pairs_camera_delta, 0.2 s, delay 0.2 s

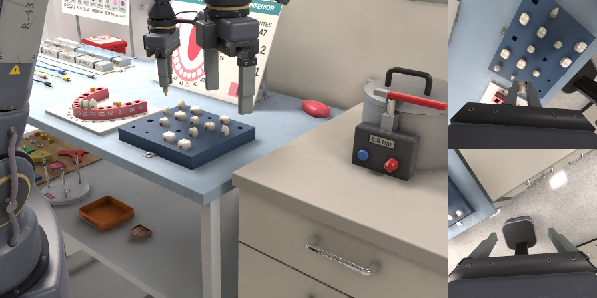R 6 -86 799, 0 90 43, 42 39 -82, 110. L -141 -167 1260, 1 91 42, -24 41 -88, 17. Base. Camera 511, -1 -91 -42

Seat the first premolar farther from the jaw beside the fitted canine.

R: position x=+0 y=+0 z=+0 | L: position x=-108 y=-14 z=+34 rotation rx=-0.1 ry=-15.8 rz=-7.1 grip=-17 | base forward=+0 left=+0 turn_left=+0.0
